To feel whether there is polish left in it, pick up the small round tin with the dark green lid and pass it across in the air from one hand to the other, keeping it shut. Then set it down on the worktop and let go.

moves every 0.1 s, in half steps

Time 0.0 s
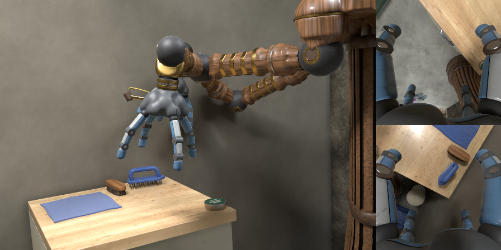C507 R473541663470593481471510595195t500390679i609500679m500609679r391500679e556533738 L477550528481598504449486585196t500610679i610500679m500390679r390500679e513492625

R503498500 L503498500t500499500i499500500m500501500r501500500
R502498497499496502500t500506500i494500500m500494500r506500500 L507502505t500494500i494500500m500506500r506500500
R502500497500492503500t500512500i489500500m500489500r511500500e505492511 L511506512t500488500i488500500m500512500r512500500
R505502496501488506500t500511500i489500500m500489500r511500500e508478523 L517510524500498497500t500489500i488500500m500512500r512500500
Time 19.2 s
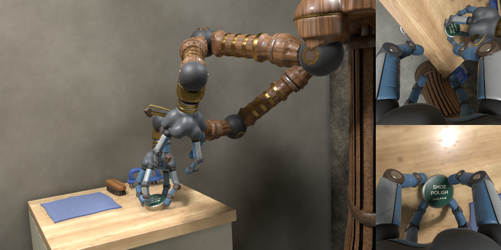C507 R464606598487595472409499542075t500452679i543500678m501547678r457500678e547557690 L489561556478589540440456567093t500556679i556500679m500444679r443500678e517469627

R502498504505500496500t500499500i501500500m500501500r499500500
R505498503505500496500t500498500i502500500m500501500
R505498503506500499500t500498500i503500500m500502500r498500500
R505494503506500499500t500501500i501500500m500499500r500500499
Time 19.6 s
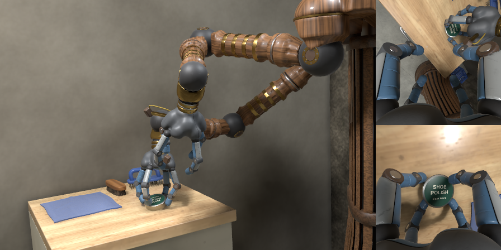C507 R464606598488596476409499542079t500450679i544500678m501549679r456500678e545555689 L488561556478589540440456567093t500556679i556500679m500444679r443500678e517469627

R503482502501500498500t500498500i503500500m500503500r497500500
R503468502497500500500t500492500i511500501m500509500r488500501
R504452508493500503500t500486500i517500501m500514500r482500501
R508436513492500504500t500483500i520500501m500517500r480500501
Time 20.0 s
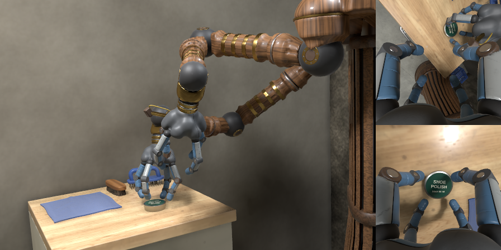C507 R465600599488596475409500542095t500442679i554500678m501557679r446500678e545554690 L488561556478589540440456567093t500556679i556500679m500444679r443500678e517469627

R512422525489500505500t500485500i518500500m499516500r482500500e504492537
R517414534487500505500t500491500i512500500e508494547
R521416544487500505500r494500500
R523426548489500505500
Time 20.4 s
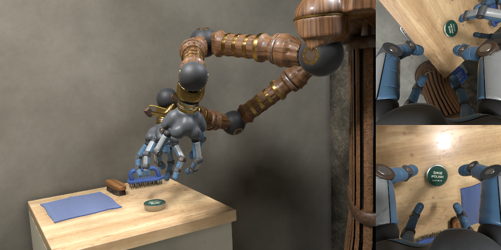C507 R467585604484593467409499542123t500428679i571500679m500571679r429500679e547554699 L489561556478589540440456567093t500556679i556500679m500444679r443500678e517469627

R520444541490498503500
R515462530493498503500
R510480517
R505494506498500499500
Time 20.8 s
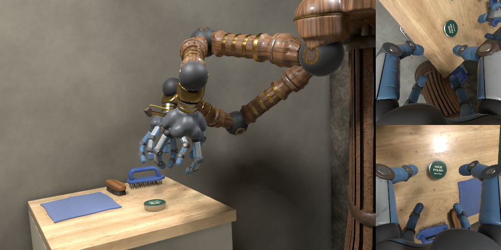C507 R471573612481590462409499541125t500428679i572500679m500572679r428500679e550556705 L489561556478589540440456567093t500556679i556500679m500444679r443500678e517469627

hold
hold
L503498500
hold
